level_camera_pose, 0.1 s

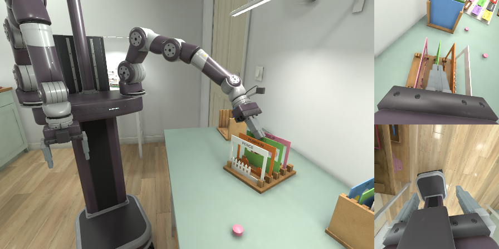R -391 333 565, 0 100 0, -86 0 -51, 94. L 257 272 629, 39 71 -59, -84 0 -54, 1. Base. Camera 1212, 0 35 94, 100 0 0
R402583391500600500414500449094 L564568407539571441416500446001 B500500500

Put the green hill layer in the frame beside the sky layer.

L564566407539571441416500446000
